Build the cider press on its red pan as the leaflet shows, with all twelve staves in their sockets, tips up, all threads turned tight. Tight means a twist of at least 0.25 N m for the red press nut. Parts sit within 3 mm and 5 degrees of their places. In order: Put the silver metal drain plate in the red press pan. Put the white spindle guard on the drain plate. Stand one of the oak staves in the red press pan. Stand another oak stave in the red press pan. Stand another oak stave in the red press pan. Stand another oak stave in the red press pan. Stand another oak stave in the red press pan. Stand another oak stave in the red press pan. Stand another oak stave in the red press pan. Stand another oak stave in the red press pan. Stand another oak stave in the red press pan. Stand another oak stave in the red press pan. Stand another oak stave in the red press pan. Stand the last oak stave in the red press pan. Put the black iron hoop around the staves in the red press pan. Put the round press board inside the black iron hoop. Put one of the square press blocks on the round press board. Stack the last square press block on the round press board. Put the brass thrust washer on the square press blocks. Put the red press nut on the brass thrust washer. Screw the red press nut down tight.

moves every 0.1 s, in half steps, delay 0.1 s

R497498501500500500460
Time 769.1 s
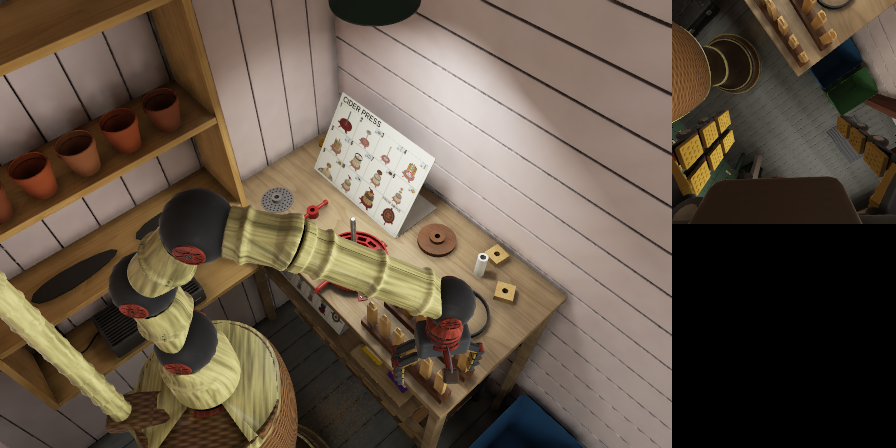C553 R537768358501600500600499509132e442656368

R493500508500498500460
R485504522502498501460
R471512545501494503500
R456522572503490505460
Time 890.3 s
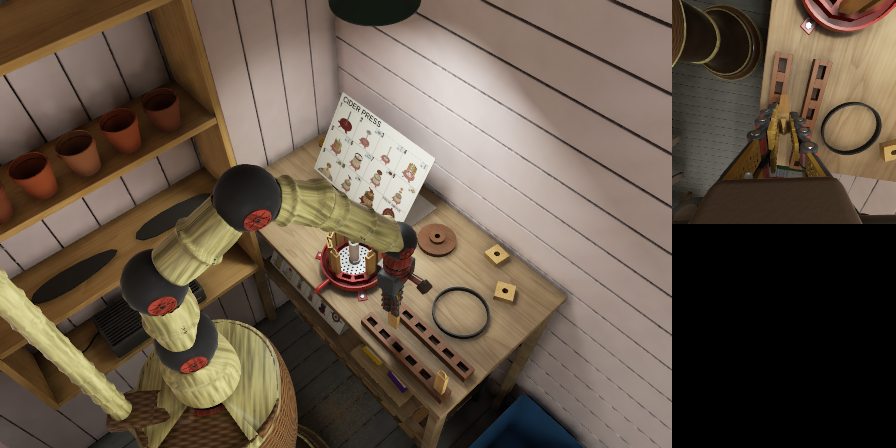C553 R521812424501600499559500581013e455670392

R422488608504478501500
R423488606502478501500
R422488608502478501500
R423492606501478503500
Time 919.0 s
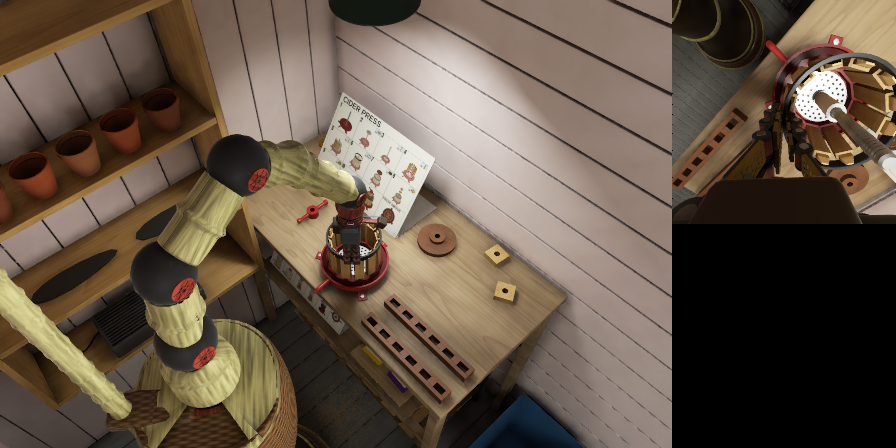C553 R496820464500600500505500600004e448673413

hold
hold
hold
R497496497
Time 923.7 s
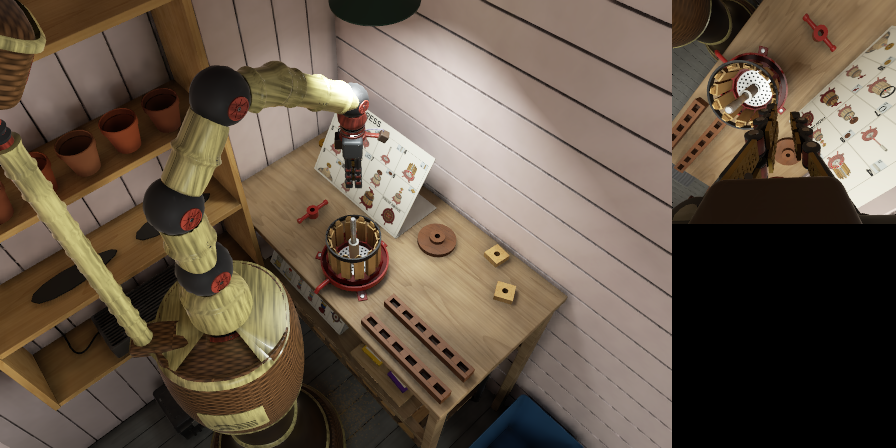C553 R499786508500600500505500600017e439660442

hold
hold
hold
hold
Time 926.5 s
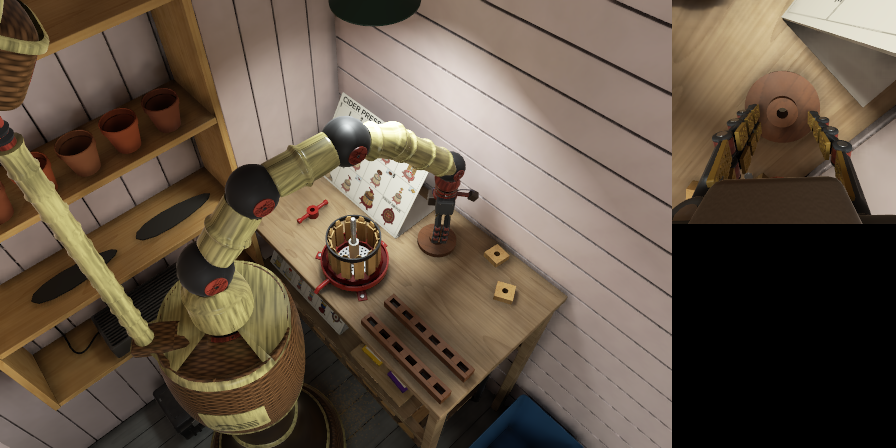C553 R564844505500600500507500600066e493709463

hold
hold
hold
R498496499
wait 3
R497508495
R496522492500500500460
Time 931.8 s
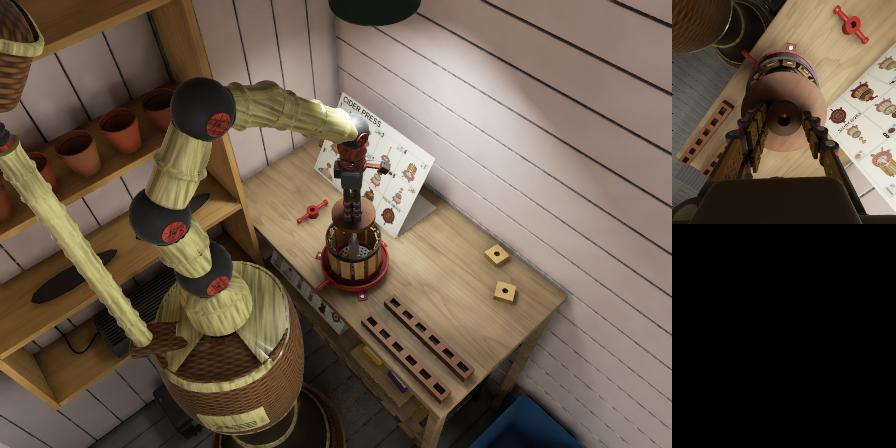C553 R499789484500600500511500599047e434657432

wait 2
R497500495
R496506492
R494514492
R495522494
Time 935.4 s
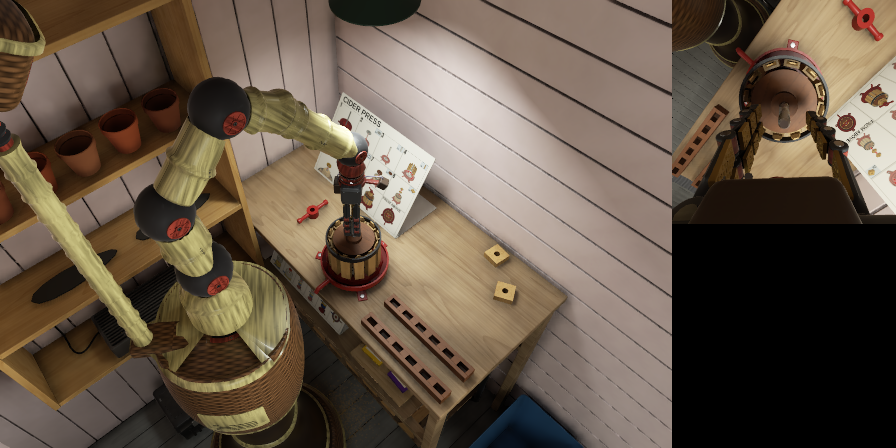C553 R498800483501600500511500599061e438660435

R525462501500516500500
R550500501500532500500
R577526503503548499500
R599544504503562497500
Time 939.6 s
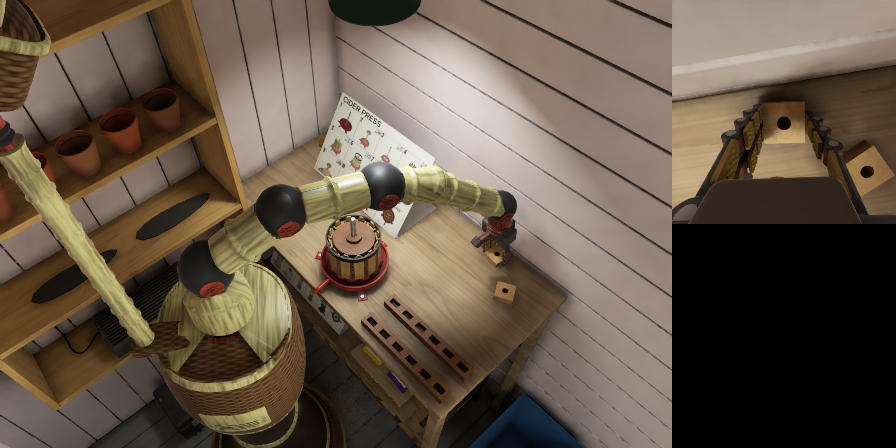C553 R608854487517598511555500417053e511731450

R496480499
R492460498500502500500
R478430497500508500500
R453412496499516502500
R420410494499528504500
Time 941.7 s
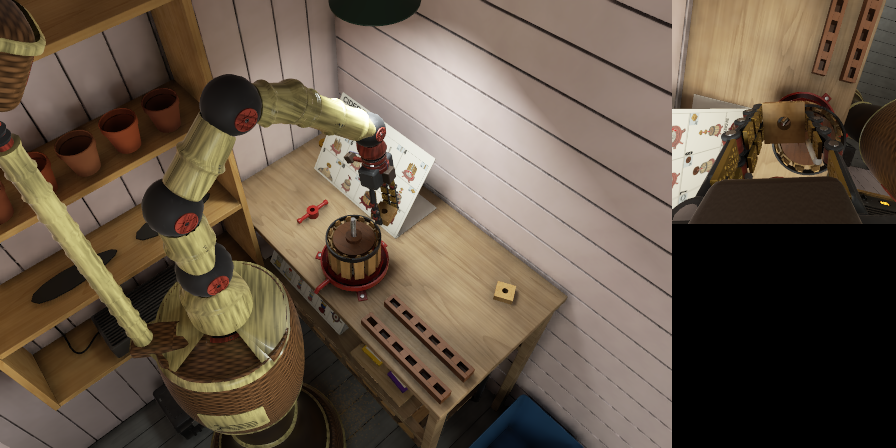C553 R517793484516598489442500419053e442661439

R418476493497532501500
R447508496497522501500
R471528497499512502500
R489532496
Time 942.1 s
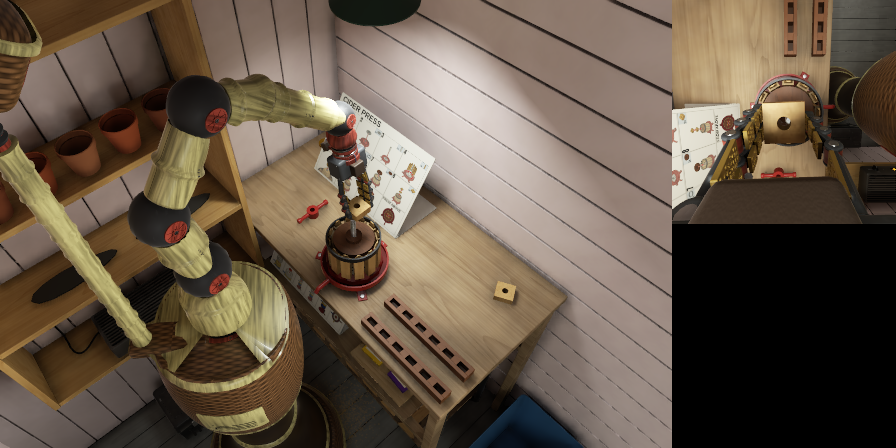C553 R500787484514598485425500433053e432658435

R496518499
R497504497
hold
hold
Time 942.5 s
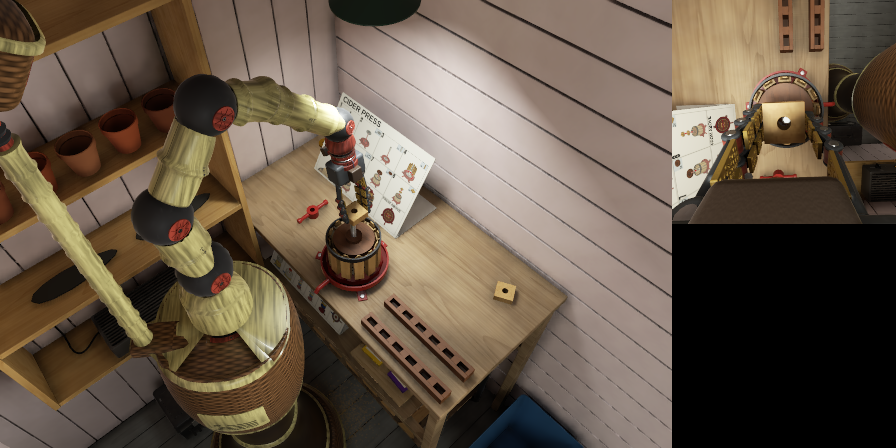C553 R499793484513598484424499435053e434659436

Re497506497
hold
hold
hold
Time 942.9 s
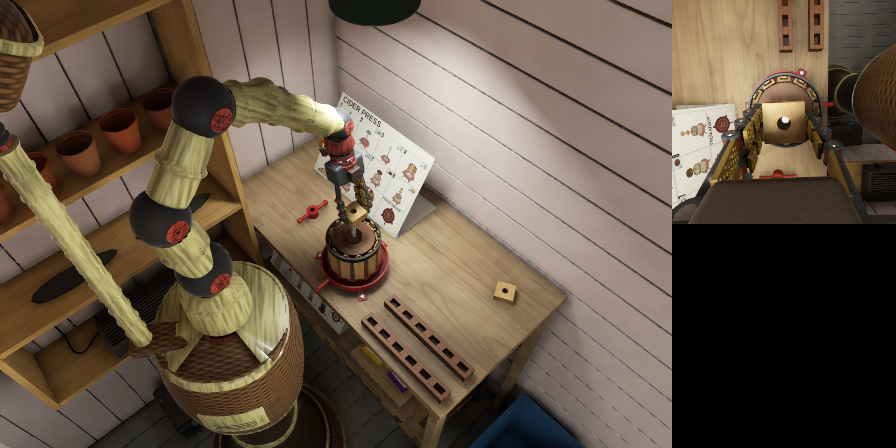C553 R498792484513598484424500435053e433659436

R495504496
R492510498
R494518498
R496524499
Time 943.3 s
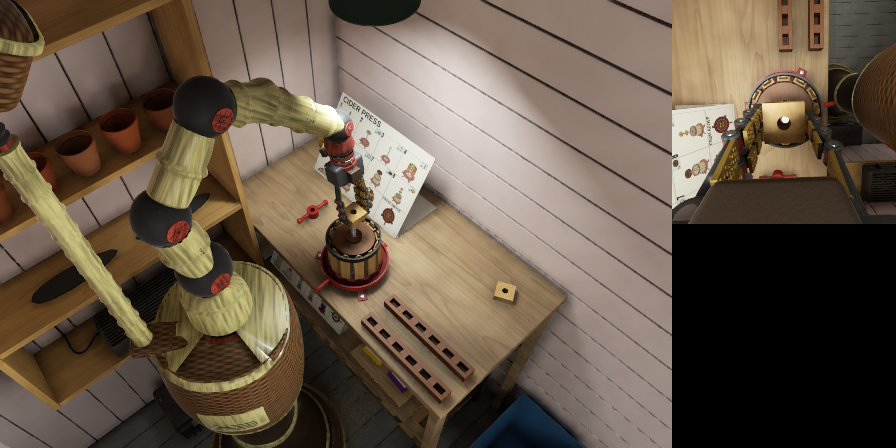C553 R498794484513598484424499435053e433660437

R499540497
R499552497
R499562497501500498500
R499564497
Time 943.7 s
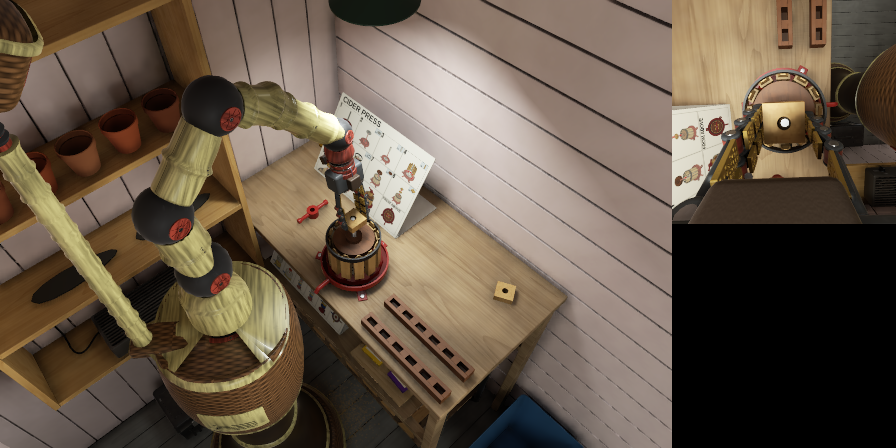C553 R498802484513598484424499435053e437662440

R498550499
R498534499500500500514
R499514497
R499502497
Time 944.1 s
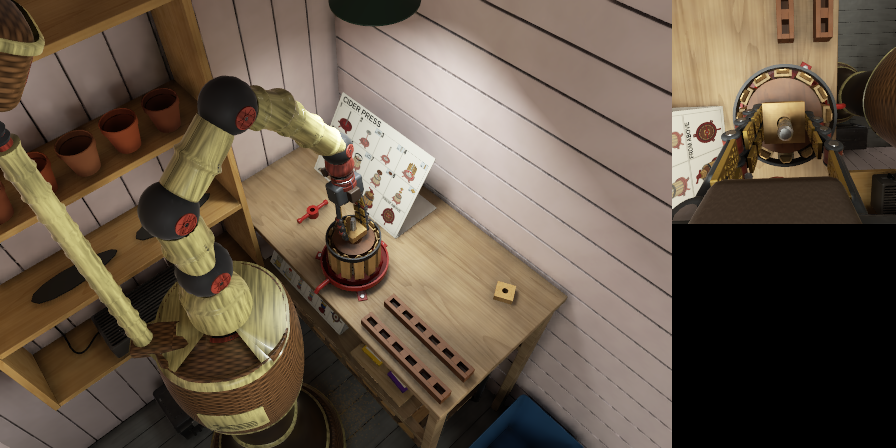C553 R498813484513598483424499435053e442667445

hold
hold
hold
hold
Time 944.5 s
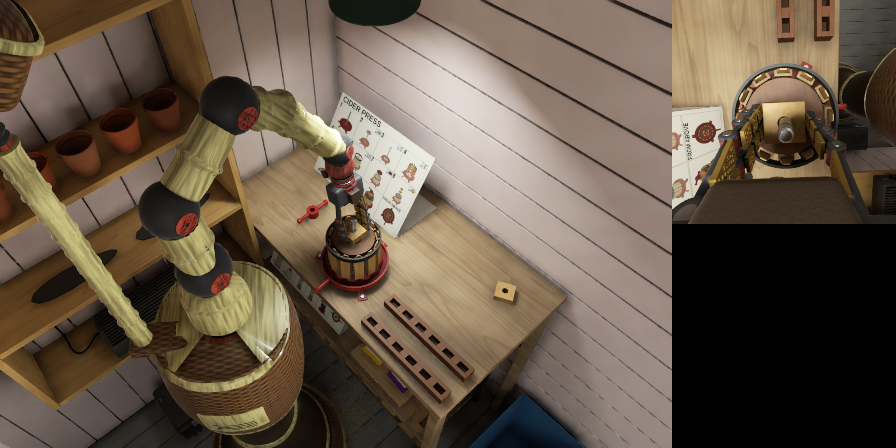C553 R498814484513598484424500435061e442667446

hold
hold
hold
R499482497
R499460497
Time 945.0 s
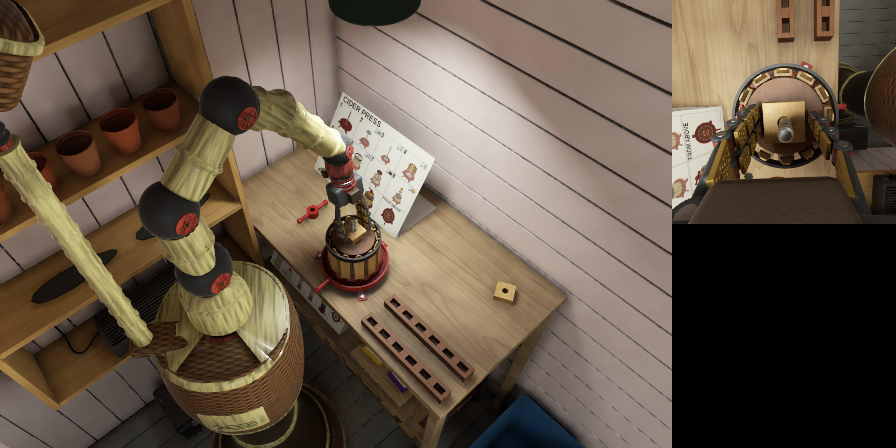C553 R498814484513598484424499435067e442667446

R499428497
R497406497
R499400497
R501416496500500500507
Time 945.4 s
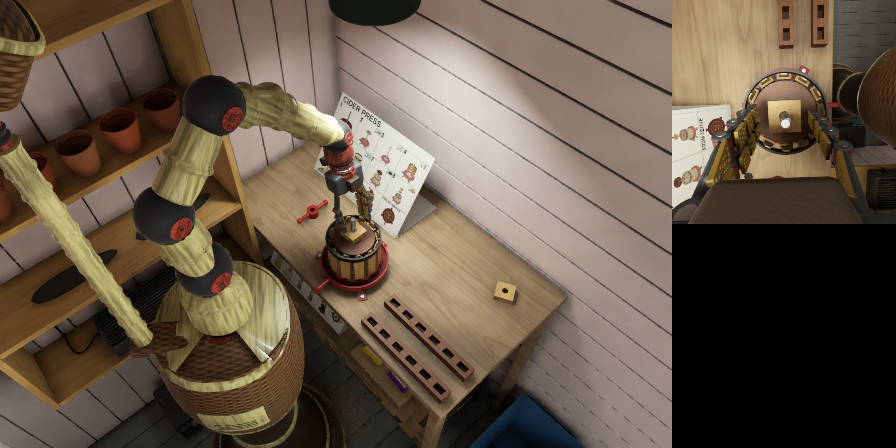C553 R498799484514598484424500435067e436662440

R519450493499498502500
R539486489501496504500
R568518484501492504500
R591538478503490505500
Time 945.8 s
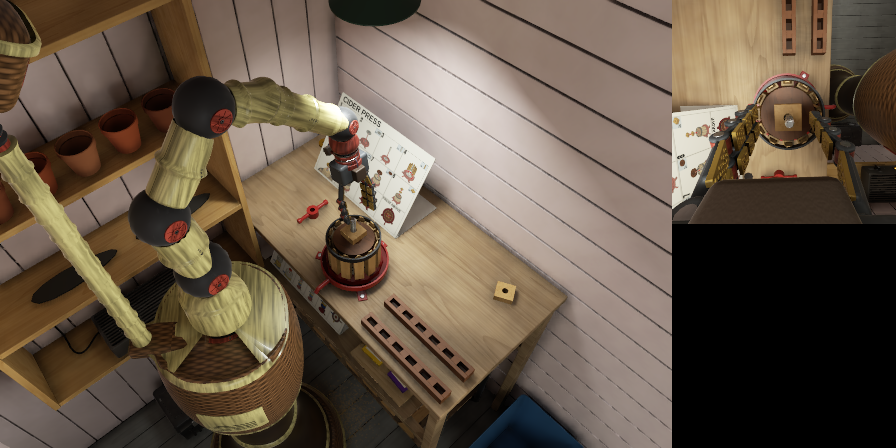C553 R503791483513598485426499433073e434659436

R605548472503488505500
R613552468503486505500
R617552468503484503500
R615554469505484504500
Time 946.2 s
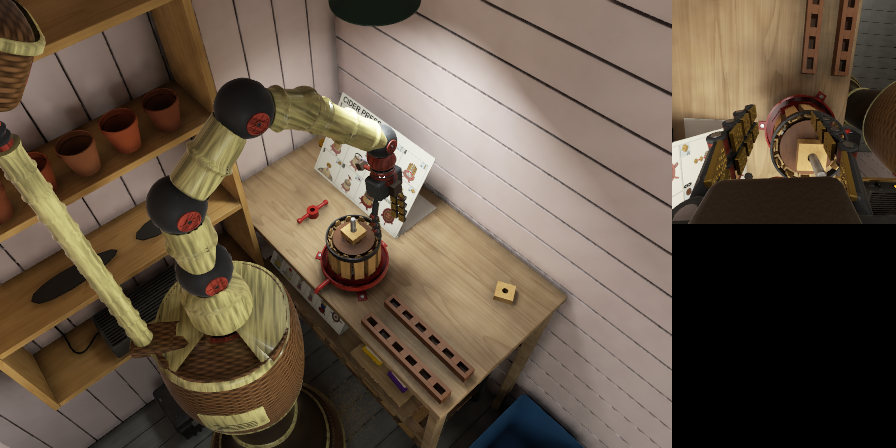C553 R525801477509599488432497427074e449665441

R613552468505484504500
R615554469503484503500
R616552470504484501500
R616554471506486502500
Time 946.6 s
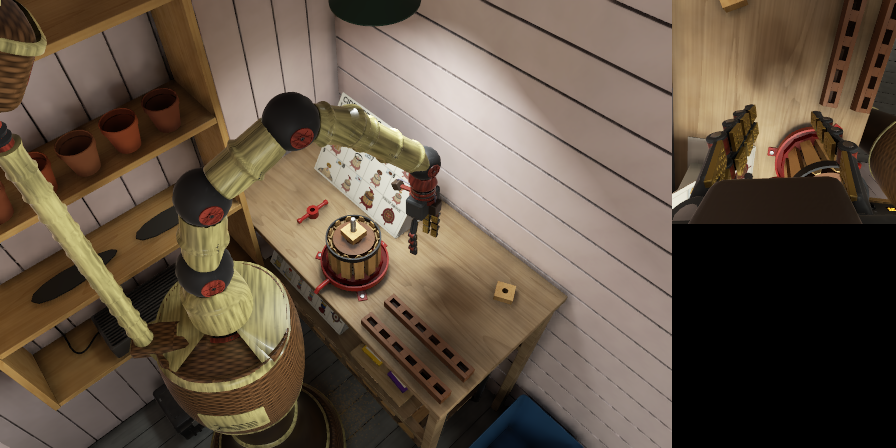C553 R548813471506599491441496420074e469675443

R614554471506486502500
R614554471506486502500
R615552469504484501500
R615552469504484501500
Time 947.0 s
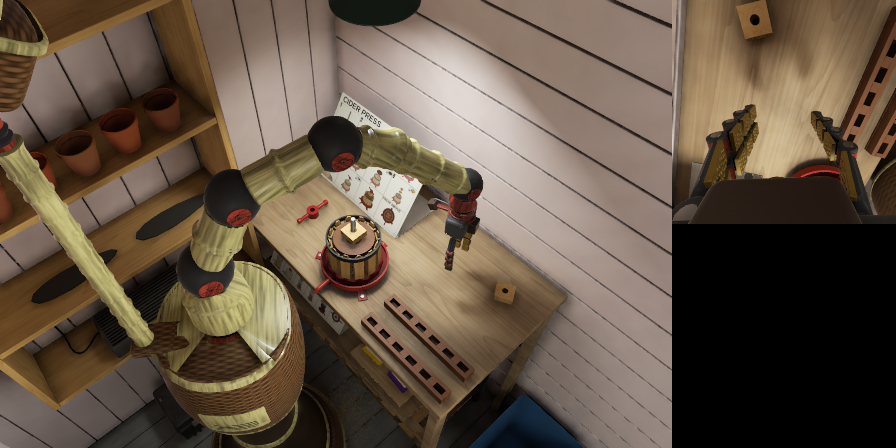C553 R572824465503600495449497414074e488690442

R614554471506484502500
R614554471506486502500
R610550472506486500500
R598546474504486499500
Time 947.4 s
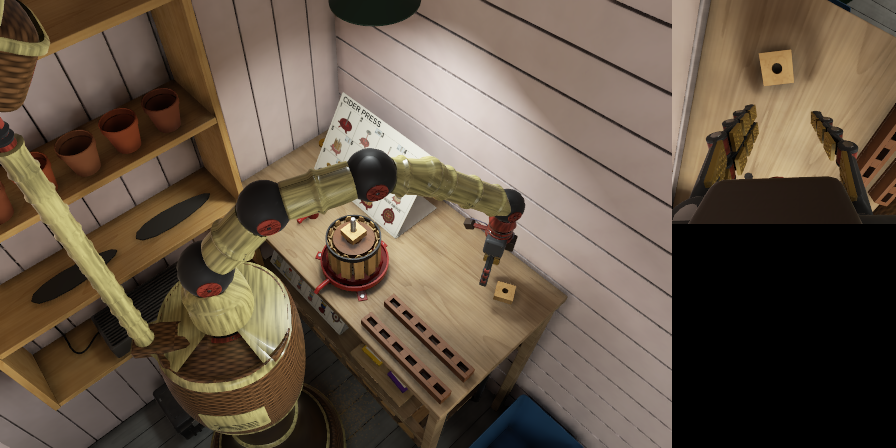C553 R595835459500600498458498409074e506710439

R569542482504490499500
R539538489
R514528496501498496500
R503514499
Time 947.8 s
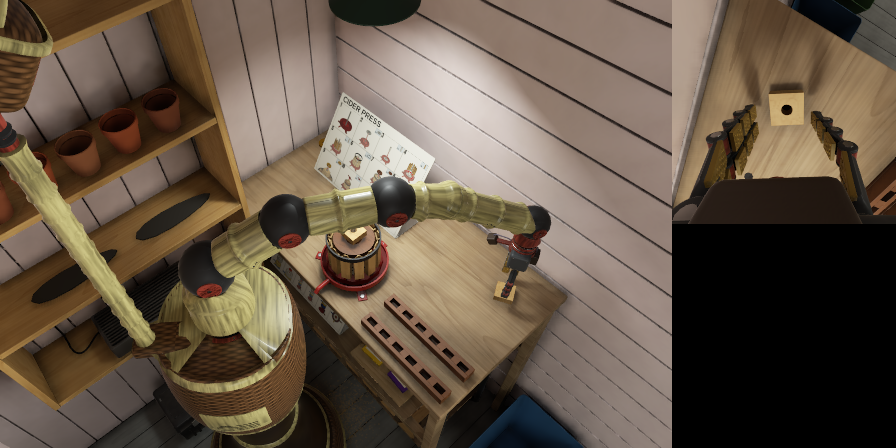C553 R609845455499600500463500407074e516728436

R496504499
R497500497
hold
hold
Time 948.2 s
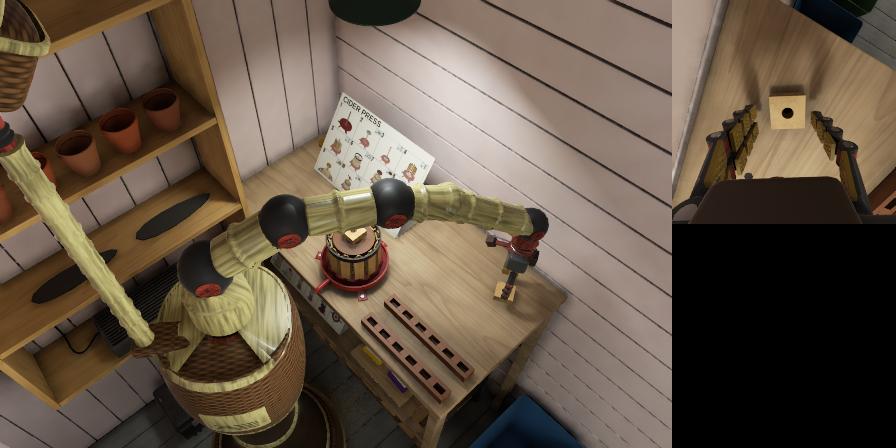C553 R608846455500600500464500407074e516730437

hold
R495512494
R493528489500500500460
R493542489500500500460
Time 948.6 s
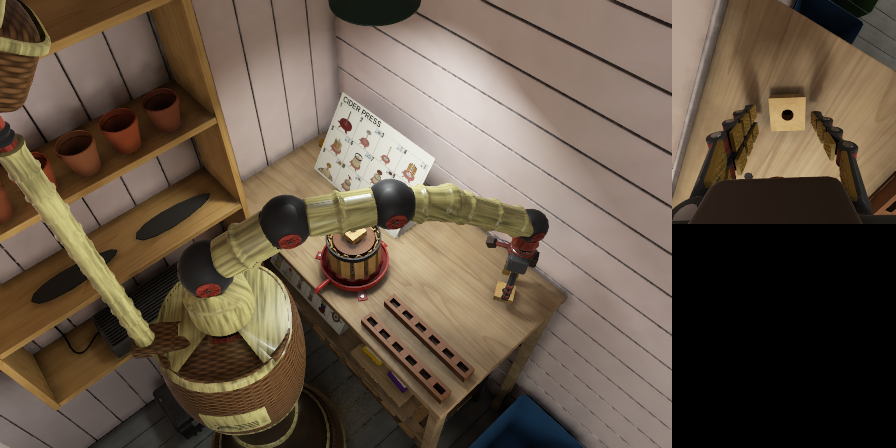C553 R608848455500600500464500407074e516730436

R496536492500500500460
R497522495
hold
R499494497501500498460
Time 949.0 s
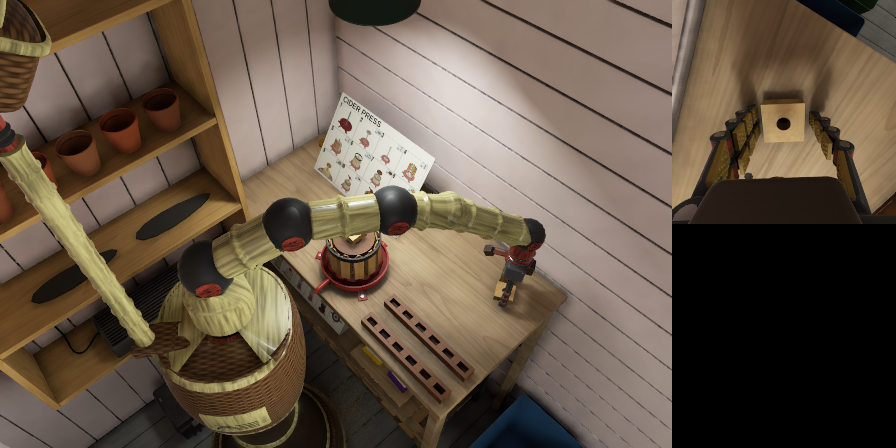C553 R608855454499600500464499407065e517735436

R497492497501500498460
R497496497500500500460
R497498497500500500490
R498498499500500500490
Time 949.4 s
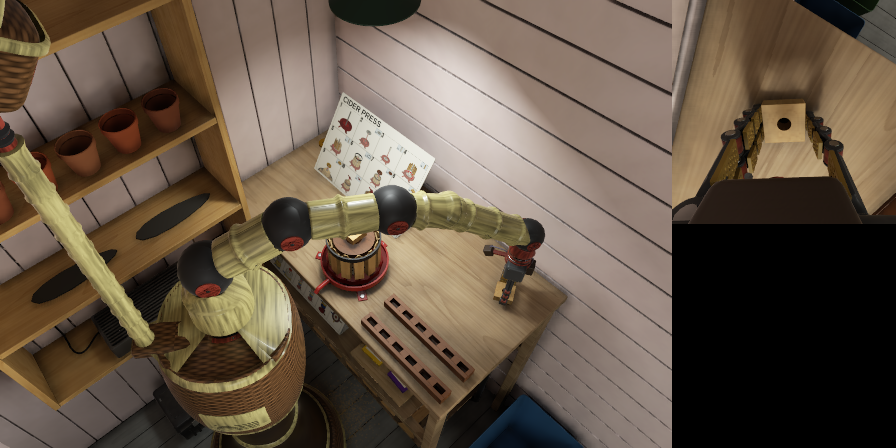C553 R608855454500600500464500407053e517735436

R498496499500500500490
hold
hold
hold
hold
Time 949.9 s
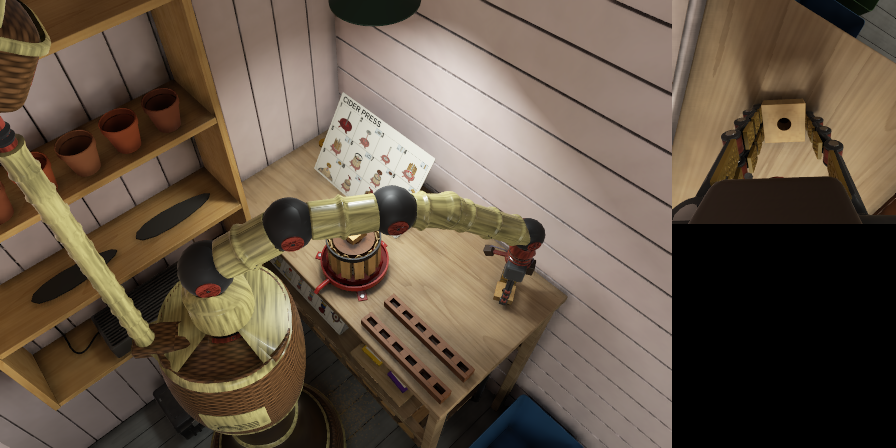C553 R608855454500600500464500407053e517735436

R497478497
R492458500
R475428505501504498500
R447414509500508500500
R417410516500510500500
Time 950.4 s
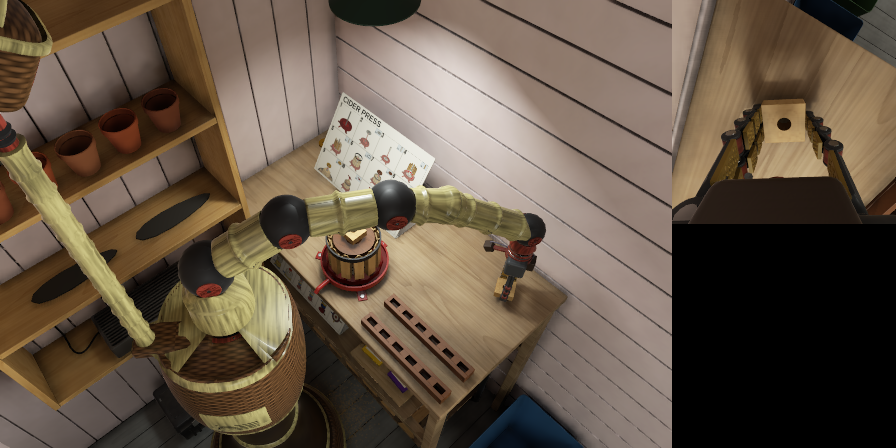C553 R607848454500600500463500407053e515728436

R394420523501512503500
R382430528501514504500
R382432528499516504500
R382432528499516504500
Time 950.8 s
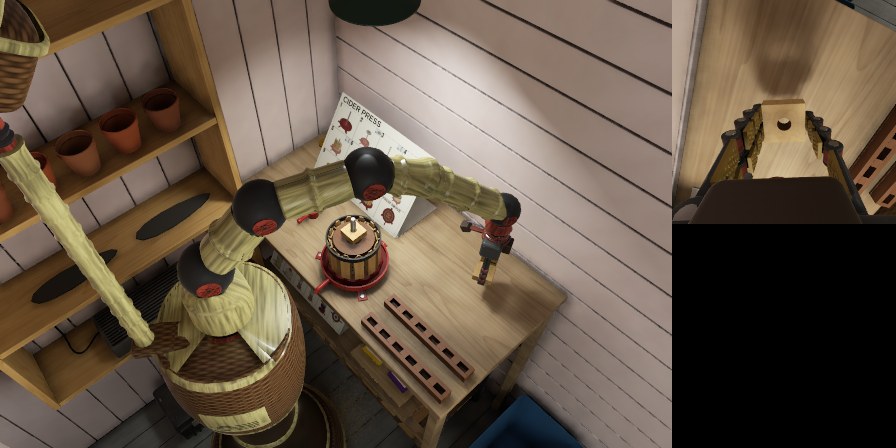C553 R588832459501600500456501410053e502704438

R380432527499516504500
R380432527501516503500
R380430527501516503500
R381430525499516502500
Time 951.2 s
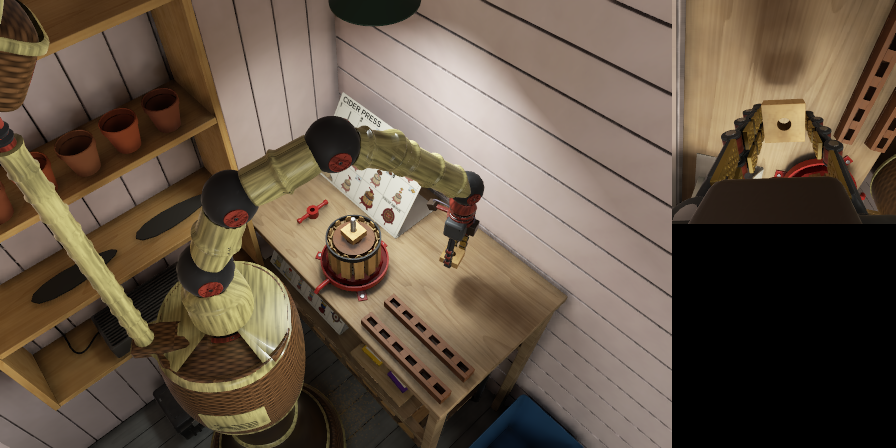C553 R564819466501600500446501416053e485685439

R380430527499514504500
R380434527499514504500
R382432528501516504500
R382432528501516504500
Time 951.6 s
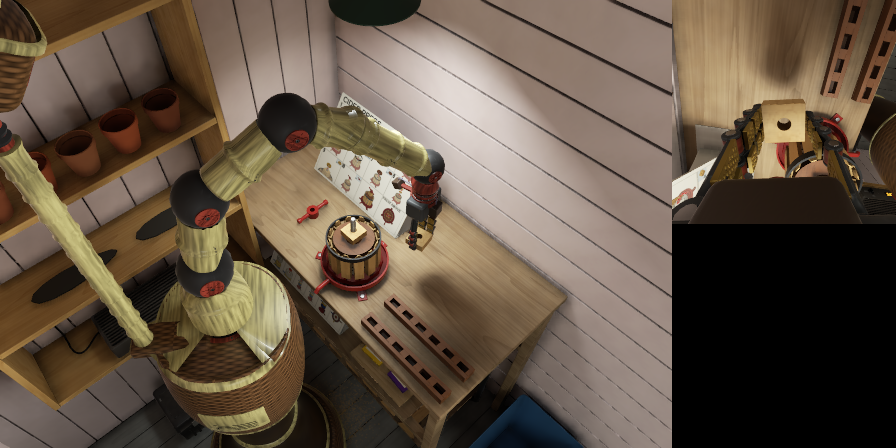C553 R540806472502600500438501422053e465671439

R382430528499516502500
R381432525499514502500
R385434527499514502500
R399450523501514504500
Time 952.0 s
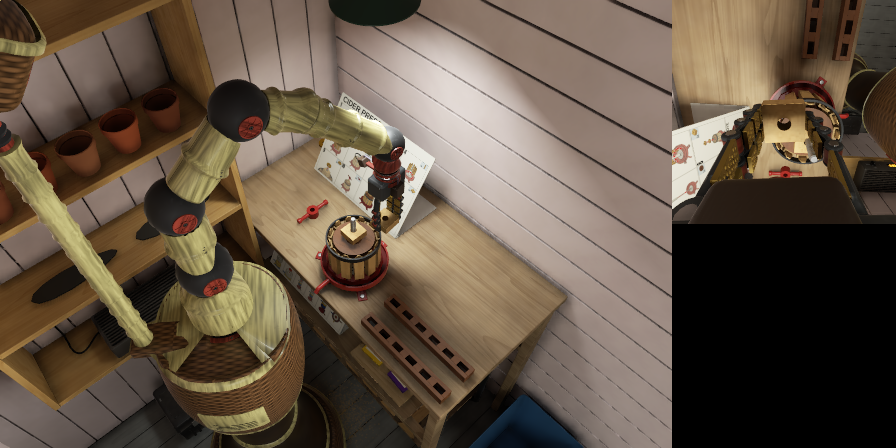C553 R517793479502600500430501429053e445661435

R417472518501512504500
R444506512
R468528507499504502500
R487532502e507514511
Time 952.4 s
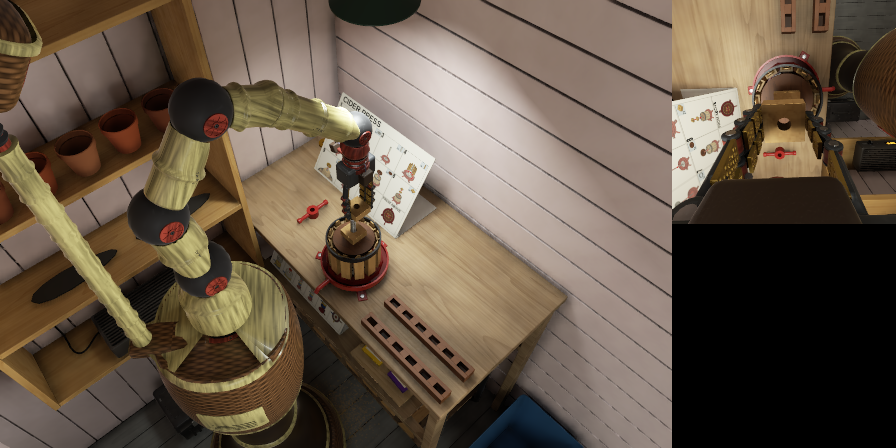C553 R500788483501600500424501435053e434657431

R496520499
hold
R497496497
hold
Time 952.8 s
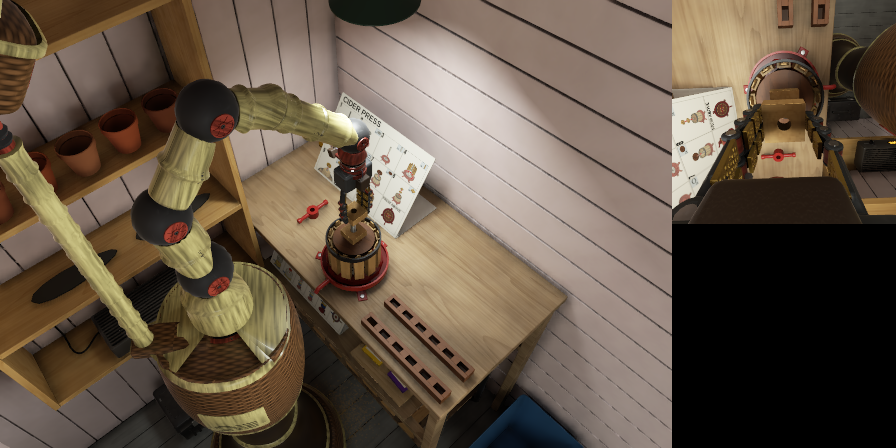C553 R499793484500600500424500435053e435659433

hold
hold
hold
R497504497
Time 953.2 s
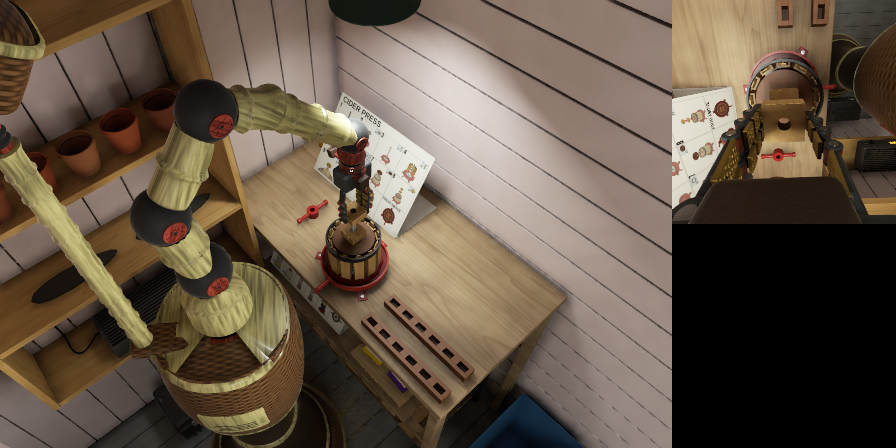C553 R498793484500600500424500435053e435659433

R495510494
R494516494
R497520497
R497528497
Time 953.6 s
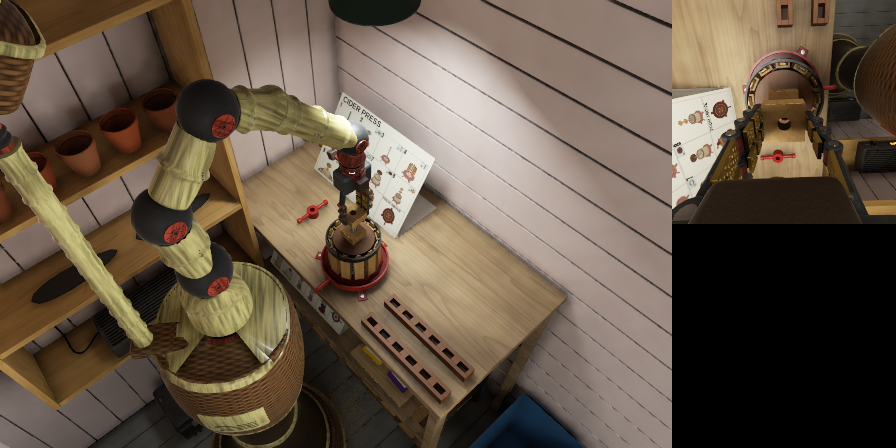C553 R498795483500600500424500435053e436659433

R499536497
R499542497
R499542497
R497534497
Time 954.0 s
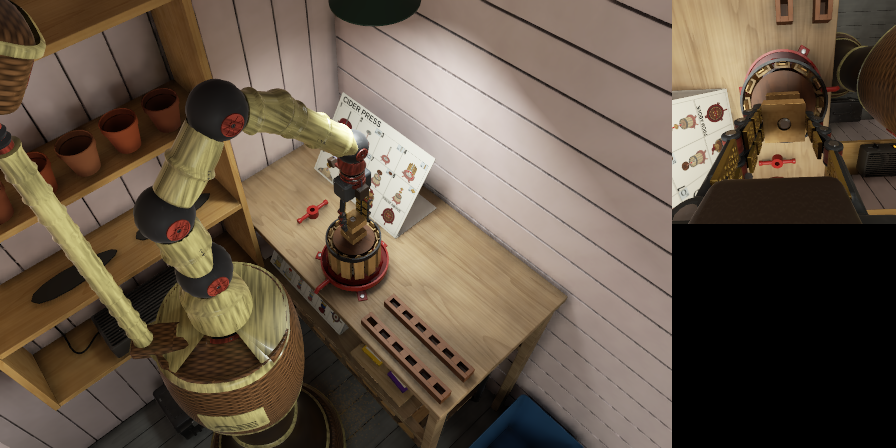C553 R498803484500600500424500435053e439662436

R497524497503500499514
R497510497
R497502497500500500500
R499496497
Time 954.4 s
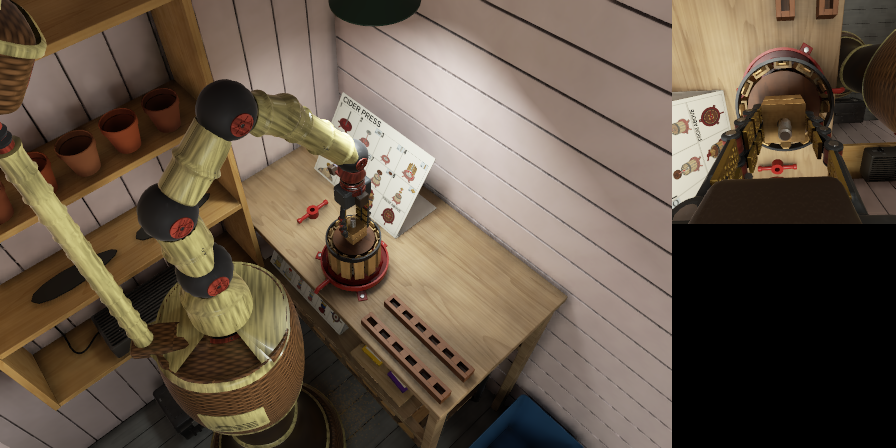C553 R498809484500600500424500435053e442664438

hold
hold
hold
hold
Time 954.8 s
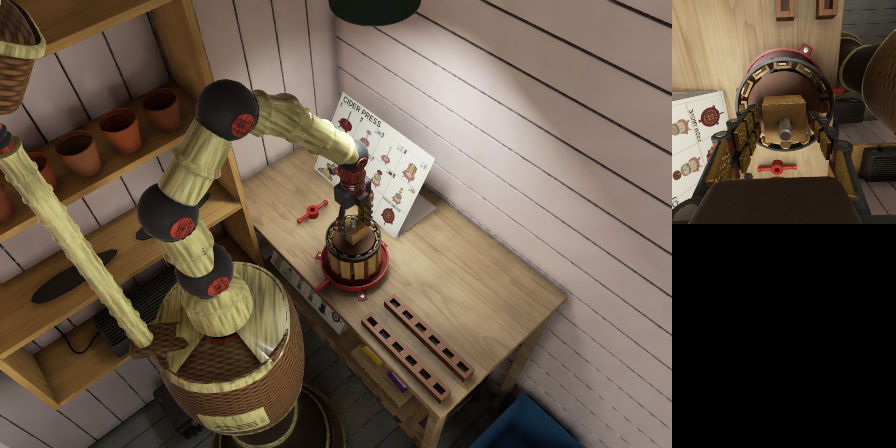C553 R498809484500600500424500435067e442664439

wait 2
R499480497
R499460497
R498430499
R495414503500498500491
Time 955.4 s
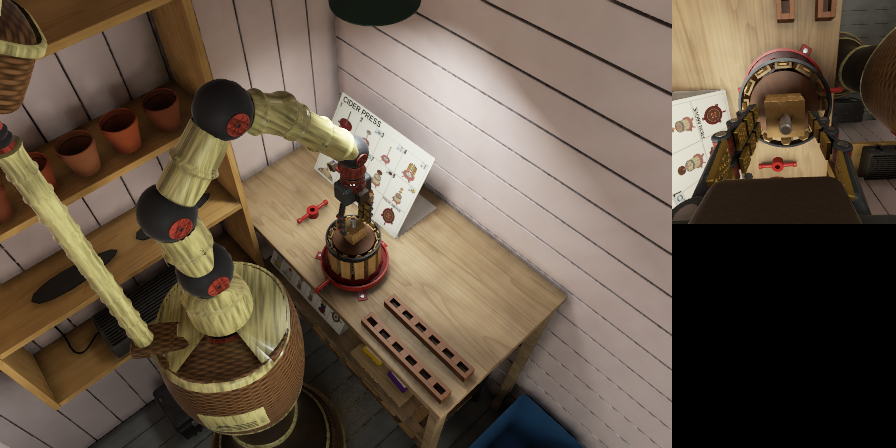C553 R498804484500600500424500435067e440662437

R491420520502490501500
R484446543503482499500
R477484574503468499500
R471512600503458497500
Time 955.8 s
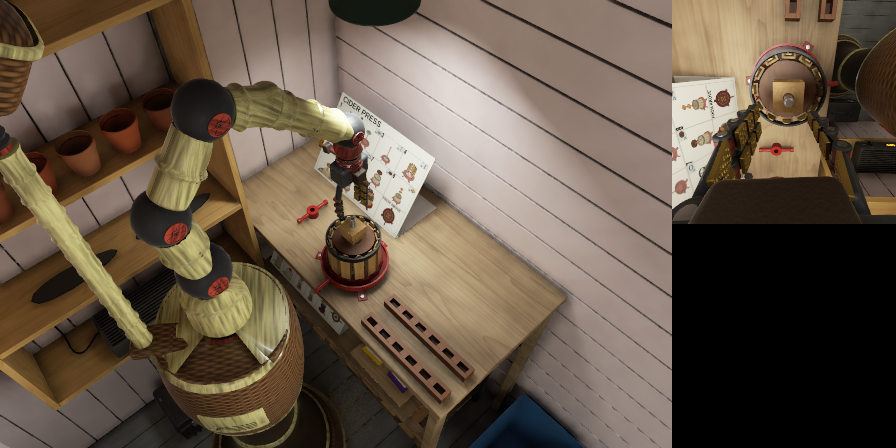C553 R496791489501600501430502429063e434658433

R463528616503450497500
R460528622506448495500
R458528621506448495500
R458526619506448495500
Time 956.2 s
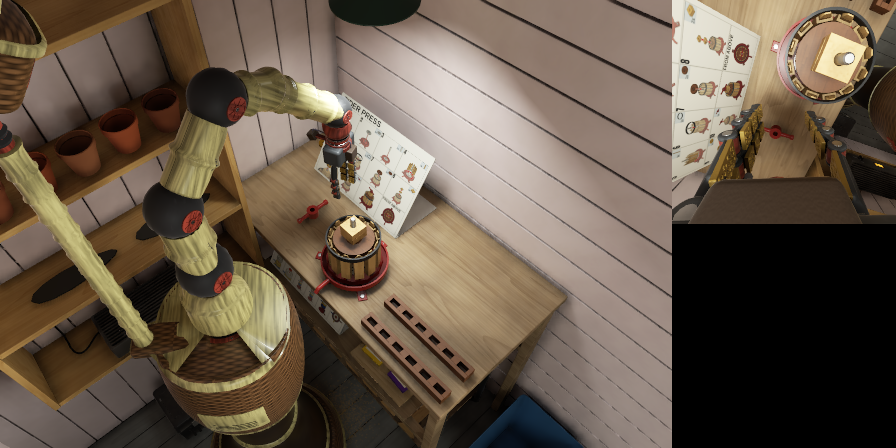C553 R490796514503600503458504409058e437662445

R460526622506446494500
R459528623506446494500
R459530623506446494500
R461530624506448494500
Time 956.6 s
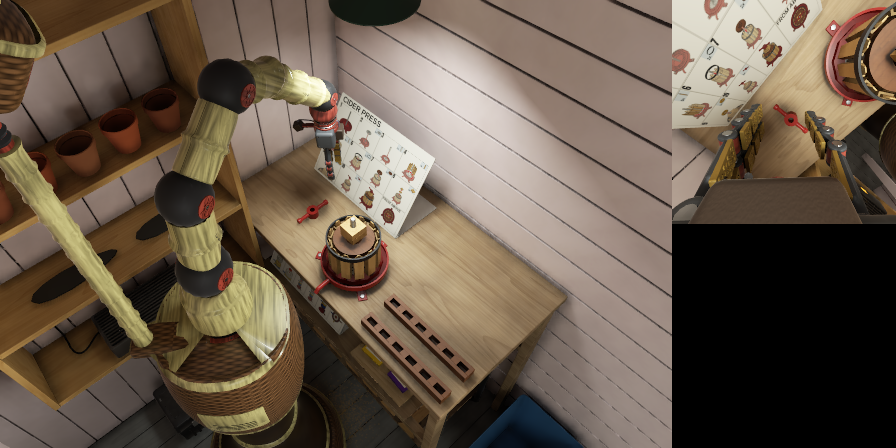C553 R482802539506600506494506400058e439668460

R461528624506448494500
R460528622504446493500
R460528622505446491500
R461528624505446491500
